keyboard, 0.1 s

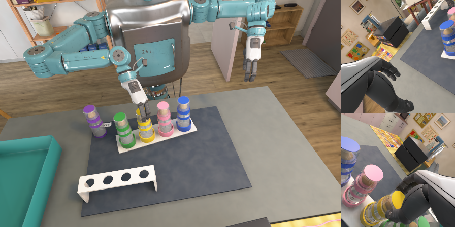R -134 571 554, 1 100 -3, 44 -4 -90, 42, tips 14 17 124, 21 73 125, 4 74 125. L 280 503 694, 0 100 0, 10 0 100, 66, tips 15 -6 124, 21 -87 125, 4 -87 125. Base. Camera 734, -3 72 69, 100 5 0

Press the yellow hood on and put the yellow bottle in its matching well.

R> f1 x3 thumb -1 -11 2 index 0 7 2 middle 0 5 1 L> x1
